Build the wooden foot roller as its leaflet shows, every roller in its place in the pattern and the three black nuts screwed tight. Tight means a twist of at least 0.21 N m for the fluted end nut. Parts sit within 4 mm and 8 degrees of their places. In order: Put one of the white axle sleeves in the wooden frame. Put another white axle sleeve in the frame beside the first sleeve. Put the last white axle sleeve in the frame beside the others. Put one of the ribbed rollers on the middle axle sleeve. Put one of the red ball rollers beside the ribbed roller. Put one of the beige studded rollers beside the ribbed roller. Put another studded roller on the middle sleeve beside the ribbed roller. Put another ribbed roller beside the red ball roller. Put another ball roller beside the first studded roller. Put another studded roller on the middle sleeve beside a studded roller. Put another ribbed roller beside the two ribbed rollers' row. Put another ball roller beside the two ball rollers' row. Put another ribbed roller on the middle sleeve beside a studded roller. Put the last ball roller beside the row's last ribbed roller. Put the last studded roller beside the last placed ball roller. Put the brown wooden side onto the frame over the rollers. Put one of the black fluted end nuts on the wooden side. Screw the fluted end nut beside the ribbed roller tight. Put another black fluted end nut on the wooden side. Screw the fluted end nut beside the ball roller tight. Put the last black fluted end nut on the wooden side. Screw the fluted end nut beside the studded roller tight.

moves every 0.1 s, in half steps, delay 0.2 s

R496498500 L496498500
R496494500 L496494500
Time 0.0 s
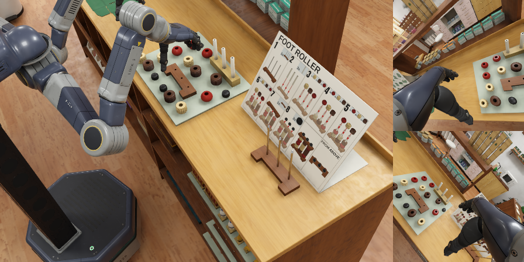C551 R466699477500600500566500576096t515488623i521606624m504606625r487607622l472604602e421700409 L419717565500600500435500424096t515512623i521394624m504394625r487393622l472396602e356720516

R496484500e500486500 L497484501e500484500
R497476501e500478500 L498478499e500476500
R498480499e500482500 L496480498e500480500
R496492498
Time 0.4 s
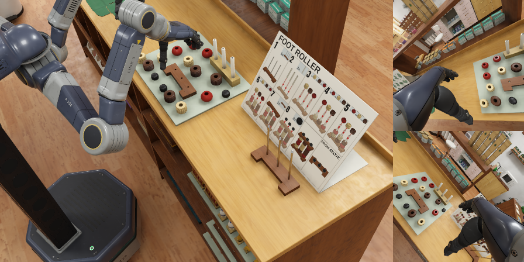C551 R466695478500600500565500576096t515488623i521606624m504606625r487607622l472604602e421697409 L419714565500600500435500424096t515512623i521394624m504394625r487393622l472396602e356717516

hold
hold
L497498501
hold
hold
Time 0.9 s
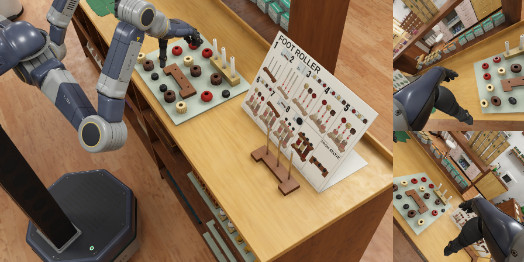C551 R466695477500600500565500576096t515488623i521606624m504606625r487607622l472604602e421696409 L419713565500600500435500424096t515512623i521394624m504394625r487393622l472396602e356716516

B501496498
B502491494
B503486491
R502502496 B504481488
B506476484
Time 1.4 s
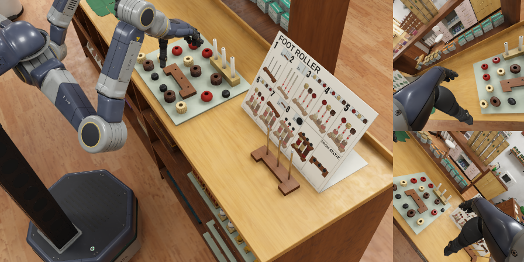C551 R469695474500600500567500575096t515488623i521606624m504606625r487607622l472604602e423696406 L423713562500600500433500425096t515512623i521394624m504394625r487393622l472396602e360716513

B507471481
B507466479
B507462476
B508459473
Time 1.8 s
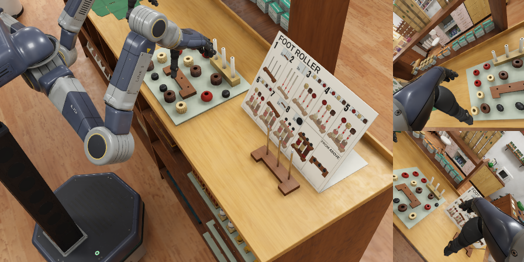C551 R478695462500600500570500571096t515488623i521606624m504606625r487607622l472604602e430696394 L437713552500600500430500429096t515512623i521394624m504394625r487393622l472396602e373716505

B509455471
B510451469
B511448466
B511445464
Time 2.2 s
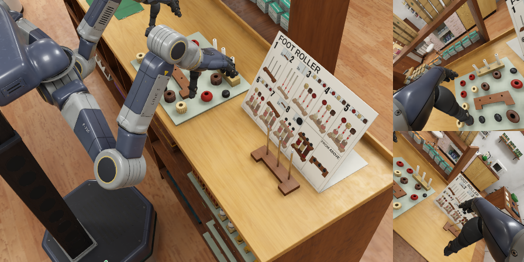C551 R492695439500600500576500565096t515488623i521606624m504606625r487607622l472604602e439696374 L458713532500600500424500435096t515512623i521394624m504394625r487393622l472396602e392716490

B511443463
B512441463
B512440462
B512439461
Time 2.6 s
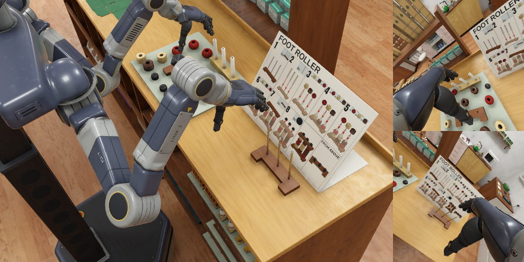C551 R508695407500600500582500557096t515488623i521606624m504606625r487607622l472604602e448696349 L485713504500600500418500443096t515512623i521394624m504394625r487393622l472396602e414716469

B512439460
B512438460
B512438460
B512439461
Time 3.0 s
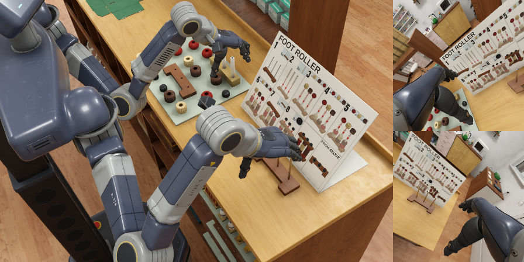C551 R521695371500600500589500546096t515488623i521606624m504606625r487607622l472604602e454696320 L509713470500600500411500454096t515512623i521394624m504394625r487393622l472396602e435716443

B512441462
B511442463
B511444464
B511446465
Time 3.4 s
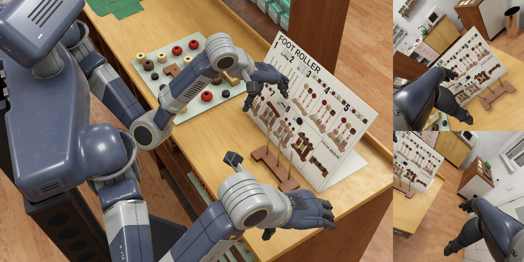C551 R530695329500600500594500534096t515488623i521606624m504606625r487607622l472604602e457696291 L532713429500600500406500466096t515512623i521394624m504394625r487393622l472396602e452716416

B510449467
B509453470
B509457472
B509460474
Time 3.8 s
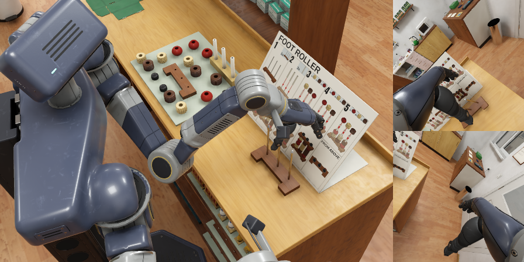C551 R533695297500600500597500525096t515488623i521606624m504606625r487607622l472604602e457696266 L545713396500600500403500475096t515512623i521394624m504394625r487393622l472396602e465716391

B508464477
B507469480
B506473483
B505478486
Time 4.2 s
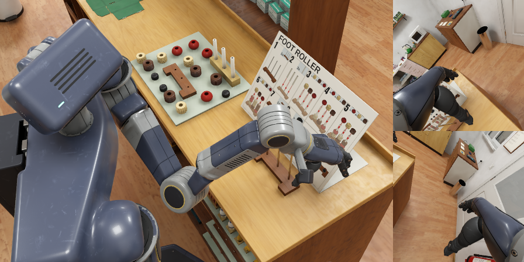C551 R534695274500600500598500518096t515488623i521606624m504606625r487607622l472604602e455696249 L553713372500600500402500482096t515512623i521394624m504394625r487393622l472396602e472716373

B503483489
B502488492
B502493495
hold
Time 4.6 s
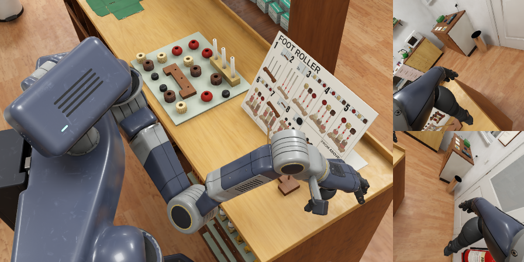C551 R533695263500600500599500514096t515488623i521606624m504606625r487607622l472604602e454696240 L555713360500600500401500486096t515512623i521394624m504394625r487393622l472396602e475717364

hold
hold
hold
hold
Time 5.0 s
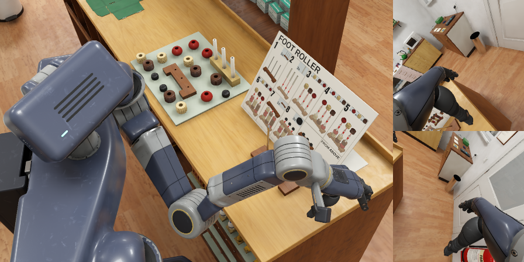C551 R533695262500600500599500514096t515488623i521606624m504606625r487607622l472604602e454696240 L556713359500600500401500486096t515512623i521394624m504394625r487393622l472396602e476716363

hold
hold
hold
hold
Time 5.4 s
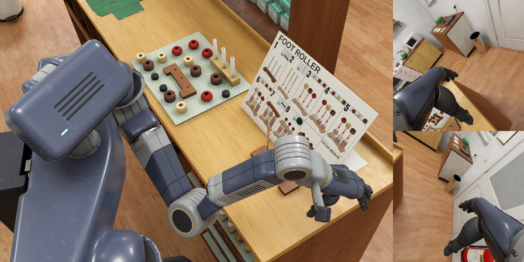C551 R533695261500600500599500514096t515488623i521606624m504606625r487607622l472604602e454696240 L556713358500600500401500486096t515512623i521394624m504394625r487393622l472396602e475716363

hold
Li501500500r500505501
Lm501500500r500528499l501515506
Li502500500m502500500r501560477l505546502
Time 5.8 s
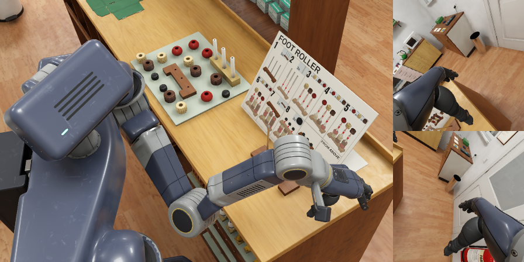C551 R533695262500600500599500514096t515488623i521606624m504606625r487607622l472604602e454696240 L556713359500600500401500486096t515512623i521394624m504394625r488394622l472396602e476716363

Lr502558452l507563477
Lr505532448l506546454
Lr502507469l503516460
Lr500500493l501501482
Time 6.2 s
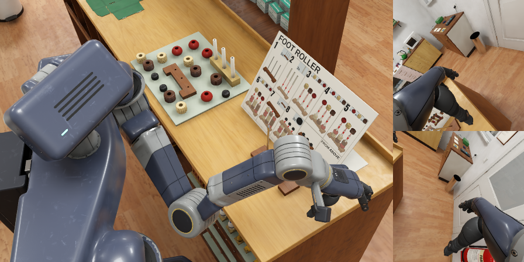C551 R533695262500600500599500514096t515488623i521606624m504606625r487607622l472604602e454696240 L556713359500600500401500486096t515512623i523395624m506394625r490458586l477455593e476716363

Lr500500498l500499494
Lr500500498l501500496
Ri498500500m500487500r500495501
Ri496500500m500461491r500472499l501485506
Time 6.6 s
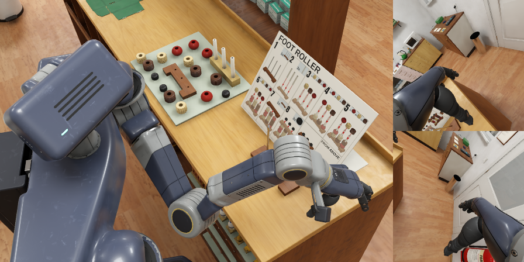C551 R533695262500600500599500514096t515488623i521606624m504606625r487607622l472604602e454696240 L556713359500600500401500486096t515512623i523394624m506394625r490460567l478461561e476716363

Ri495500500m501444468r501440477l505454502
Rm502455454r502442452l507437477
Ri498500500m502478461r505468448l506454454
Rm501495480r502494469l504483458
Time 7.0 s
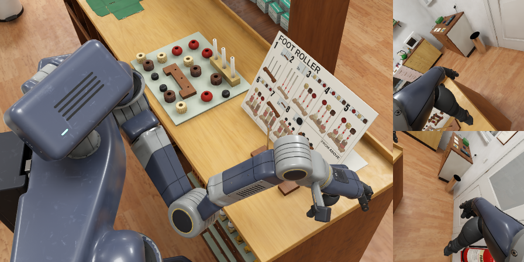C551 R533695262500600500599500514077t515488623i517605624m505555604r485557610l473570608e454696240 L556713359500600500401500486096t515512623i523394624m506394625r490460566l479461560e476716363

Rr500500490l501499481
Rm500500498r500500498l500502495
R500500509502500501500t500506501i500494501r500500498l501501497 L496498507t500494501i501510501m500507500
R502500526508498502500t500512501i500489501 L492496523t500488501i501515501m500512500
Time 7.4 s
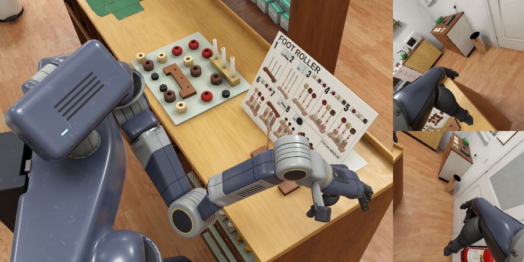C551 R533695262500600500599500514072t515488623i515605624m506544575r490540567l478538562e454696240 L556713359500600500401500486096t515512623i523394624m506394625r490460566l479461560e476716363

R507502549516496504500t500513501i500492501r500500499 L485498549500502500500t500487501i500513500m500512500
R514504578525496509500t500506500i500494500 L476504578498504499500t500487500i500511500m500512500
R519506599533494511500e548510508 L470510602497506501500t500488500i500512500m500512500
R522508614537492511500t500508501i500489501m500500499r500500499l500500499e551518512 L466514616497506501500t500487500i500512500m500512500
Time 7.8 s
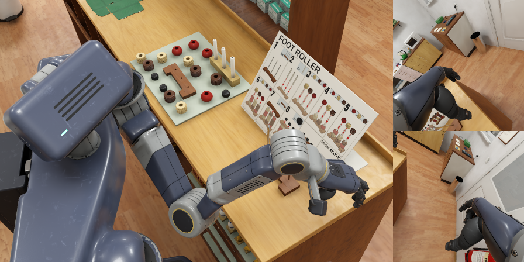C551 R534696269497600509599502515055t515500624i515595625m506544574r490540566l479539560e460698240 L554713366500600500401500487076t515499624i524410625m506406625r490460566l479461560e476720365

R522510619539492512500t500502500i500498500m500499500r500500501l500499500e557524517 L464514624497506501500t500488500i500512500m500512500
R523510622541492513500m500500501r500500501l500500501e558532523 L463514623500506500500t500489500i500512500m500512500
R524510620541494513500m500500501l500500501e558536527 L463512623500506500500t500490500i500505500m500512500e524504527
R524510620541494513500e555542532 L464512624499506502500t500492500i500505500m500505500e528478504
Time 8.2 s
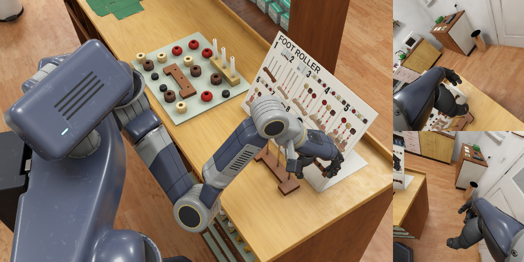C551 R540698298485591539597506523048t515504625i515590625m506543574r490540566l479539560e472702244 L545717394500600498400500493042t515483624i524427625m506424625r490460566l479461560e479725373

R523512622541492513500e552546538 L464512624497506501500t500497500i500502500m500504500e537452491
R523512622542492511500e550548543 L462512625500506500500t500501500i500501500m500501500e547434494
R524512623542494511500e546550550 L462514625500506500500t500494499i499504499m500505499r500499499l500500499e560420507
R523514624541494513500e543552555 L463514626500508500500t500498500i500501500m500501500l500499500e572410528
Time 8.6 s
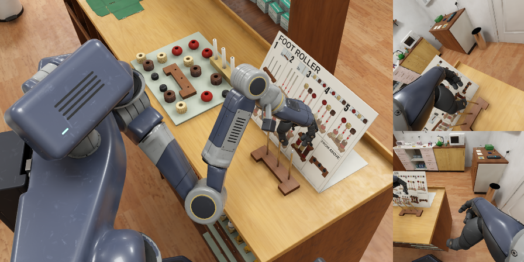C551 R545700326473573563595508531050t515503624i515591625m506544575r490540566l479539560e483711252 L538719421500600496400500497031t515477624i524431625m506431625r490460566l479461560e487717373

R522518623539492512500e537556561 L463514626500508500500t500493499i500504500m500503499r500500499l500500499e578402549
R523528622540492510500e529562568 L462514625499506502500t500501500i500498500m500499500r500500501l500500501e575400571
R522544614542494511500e514568574 L463514623499506502500e567398591
R520566606539494512500e499574577 L463514623500508500500e554400609
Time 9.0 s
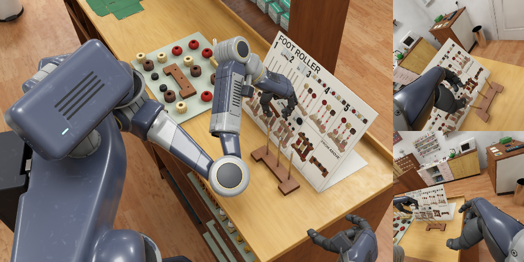C551 R550703353462548579592507540050t515503624i515591625m506544575r490540566l479539560e492723265 L530723448500600495400500502023t515472624i524434625m506433625r490460566l479461559e503695384

R516584595537494511500e488574580 L463512623500508500500e539408621
R515598586535496510500e479568580 L463512623500506500500e522424631
R514602574532496508500e479554575 L463512623500506500500e509456635
R511596563527496508500e488538568 L462514625500506500500e497490635
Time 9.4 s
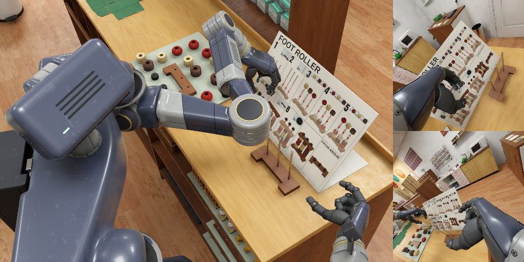C551 R553717373455523586589504546050t515503624i515591625m506544575r490540566l479539560e490738282 L523726471499600493400500506027t515474624i523431625m506432625r490460567l479461560e512675411

R508582552521498507500e496524557 L463514623500506500500e485508633
R507560538516498504500 L464514621500506500500e472514631
R504534523510500503500 L464512621500506500500e460512624
R500514509 L464512621501506498500e446514623
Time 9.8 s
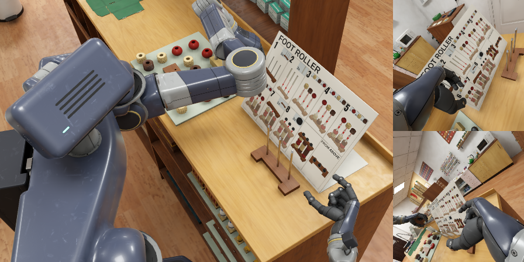C551 R555736386451503587587501549050t515503624i515591625m506544575r490540566l479539560e488744295 L515729498499600492401499512027t515474624i523431625m506432625r490460567l479461560e508675440

L464514617501504498500e436516618
L467518603498504499500
L473524579
L485532544501502498500
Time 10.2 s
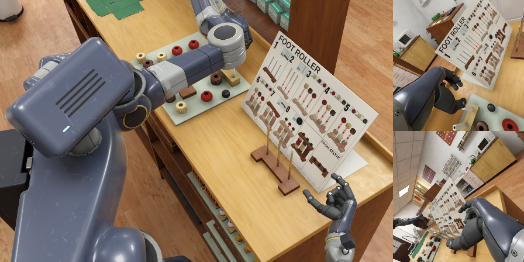C551 R556739388451500587587500549050t515503624i515591625m506544575r490540566l479539560e488744296 L507732524498600491401500516027t515474624i523431625m506432625r490460567l479461560e494678466

L496528516
L500514500
hold
hold
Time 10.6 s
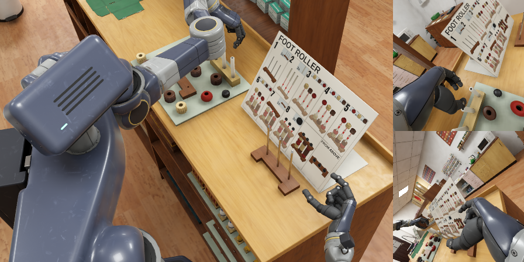C551 R556739388451501587587500549050t515503624i515591625m506544575r490540566l479539560e488744296 L505739533499600491402500518027t515474624i523431625m506432625r490460567l479461560e488682472

hold
hold
hold
R497498496
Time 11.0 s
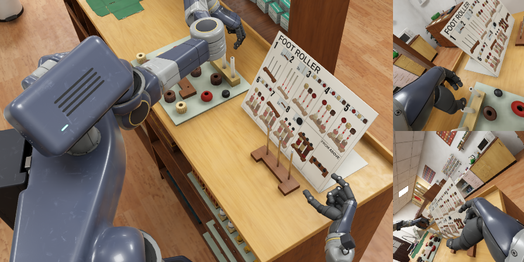C551 R556739388451501587587500549050t515503624i515591625m506544575r490540566l479539560e488744296 L505739533499600491402500518027t515474624i523431625m506432625r490460567l479461560e489682472

R496496495 L497496496
hold
hold
hold
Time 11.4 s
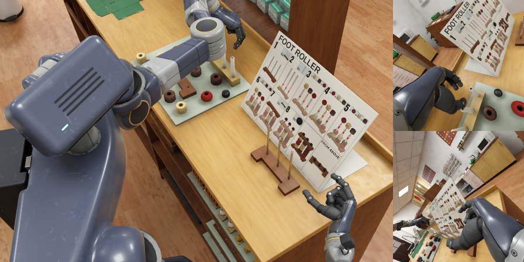C551 R555738388451500587587500549050t515503624i515591625m506544575r490540566l479539560e488744296 L505738533499600491402500518027t515474624i523431625m506432625r490460567l479461560e489682472

hold
Le501522498
Re504504500 Le501546498
Le496552500
Le492546498
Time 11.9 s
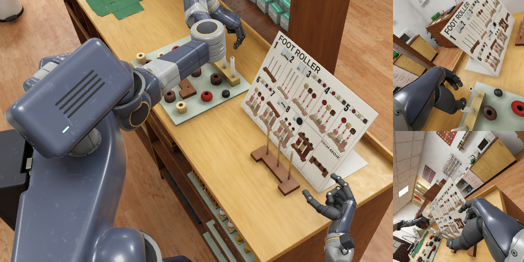C551 R556738388451500587587500549050t515503624i515591625m506544575r490540566l479539560e488745296 L505738533498600491402500518027t515474624i523431625m506432625r490460567l479461560e489687472

Le488548500
Le484548500
Le479548505
Le477544504
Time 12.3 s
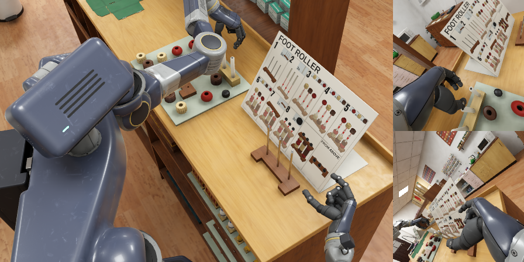C551 R556738388451501587587500549050t515503624i515591625m506544575r490540566l479539560e488745296 L505738533498600491402500518027t515474624i523431625m506432625r490460567l479461560e486697472

Le476538507
Le474536506
Le471534507
Le468532508
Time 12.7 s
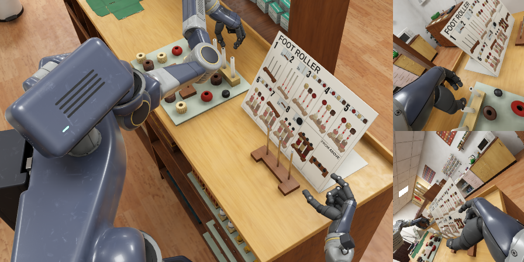C551 R556738388451500587587500549050t515503624i515591625m506544575r490540566l479539560e488745296 L505738533498600491402500518027t515474624i523431625m506432625r490460567l479461560e481706473

Le466530509
Le466526509
Le465522510
Le462520511
